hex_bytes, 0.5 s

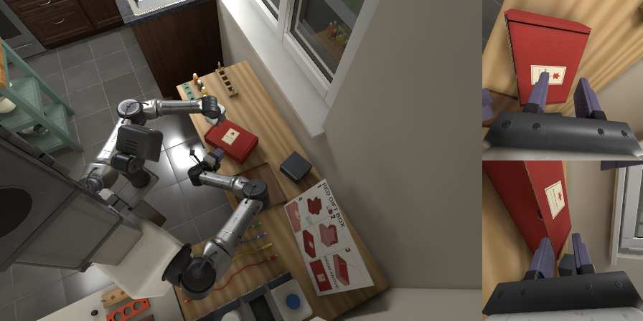R -140 1210 592, 54 30 79, 17 -96 24, 30. L -141 1150 751, 15 97 21, 54 -26 80, 40. Base. Camera 1333, -3 91 42, 100 3 0

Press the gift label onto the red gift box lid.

done
